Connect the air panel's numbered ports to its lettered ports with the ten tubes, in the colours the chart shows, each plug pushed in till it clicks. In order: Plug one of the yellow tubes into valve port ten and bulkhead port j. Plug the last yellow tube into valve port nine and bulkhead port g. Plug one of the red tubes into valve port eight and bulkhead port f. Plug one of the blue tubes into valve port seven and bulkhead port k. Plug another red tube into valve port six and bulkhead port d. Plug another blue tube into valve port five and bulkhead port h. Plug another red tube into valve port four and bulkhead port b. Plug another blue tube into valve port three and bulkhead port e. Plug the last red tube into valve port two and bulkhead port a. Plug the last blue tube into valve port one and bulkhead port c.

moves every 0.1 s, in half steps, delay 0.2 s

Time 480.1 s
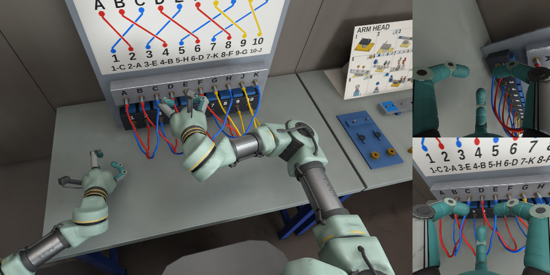C555 R488635372472538588584555503042t500471633i525515632m475515633e564632349 L423685352482545588481411541042t500529632i525486633m475485632e384654248

R567462419463504491500 L481468411455500490500
R568464417461502490500 L482468415451500489500
R559472428465502491500 L488474435459500490500
R547478443471500493500 L492482455471500493500
R529486465482500496500 L498488478
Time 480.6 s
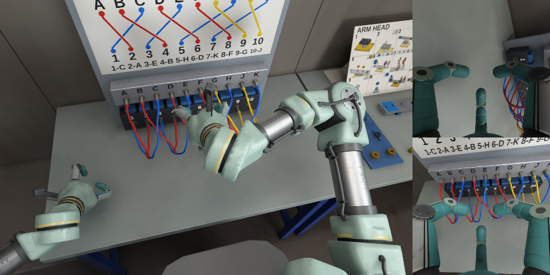C555 R500628357476559577587549490042t500471633i525515632m475515633e574602346 L419679334486569571475428565042t500529632i525486633m475485632e380642240

L499494490
hold
hold
hold
hold
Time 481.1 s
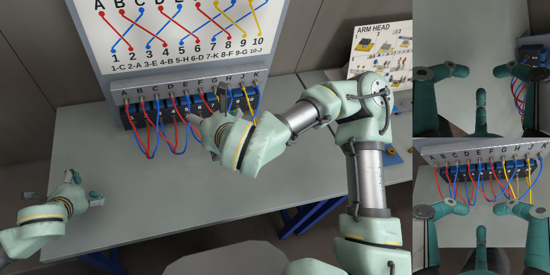C555 R506626349479569569588544484042t500471633i525515632m475515633e579593342 L417678327489578562473437573042t500529632i525486633m475485632e379638237

hold
hold
hold
hold
hold
